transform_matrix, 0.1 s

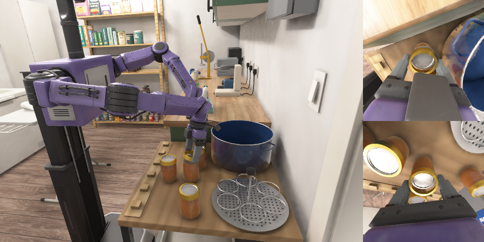R 532 -75 121, -19 -10 -98, 47 -88 0, 71. L 550 198 121, 10 18 -98, 85 -53 -1, 71. Base. Camera 612 -862 586, -14 92 -36, 99 13 -5
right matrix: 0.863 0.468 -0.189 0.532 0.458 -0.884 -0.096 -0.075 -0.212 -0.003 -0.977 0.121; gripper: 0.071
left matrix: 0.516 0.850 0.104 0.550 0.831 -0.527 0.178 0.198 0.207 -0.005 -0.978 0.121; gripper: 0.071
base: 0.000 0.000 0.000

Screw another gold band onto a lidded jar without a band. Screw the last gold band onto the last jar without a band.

right matrix: 0.868 0.468 -0.163 0.526 0.460 -0.884 -0.090 -0.076 -0.186 0.003 -0.983 0.116; gripper: 0.064
left matrix: 0.518 0.850 0.094 0.553 0.836 -0.527 0.153 0.202 0.180 -0.001 -0.984 0.116; gripper: 0.064
